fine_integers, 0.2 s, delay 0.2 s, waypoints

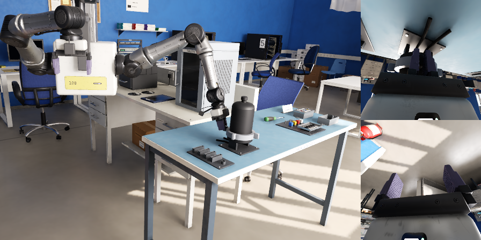R 590 31 417, 0 0 -100, 0 100 0, 94. L 256 704 88, 24 25 -94, -72 69 0, 11. Base. Camera 1657 226 575, -94 17 -30, 16 99 5
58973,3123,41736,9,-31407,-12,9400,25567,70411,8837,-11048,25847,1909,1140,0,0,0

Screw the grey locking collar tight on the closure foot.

59013,3135,41782,8,-31416,-7,9400,23821,73166,8837,-6581,27203,1267,108,36,33,-6
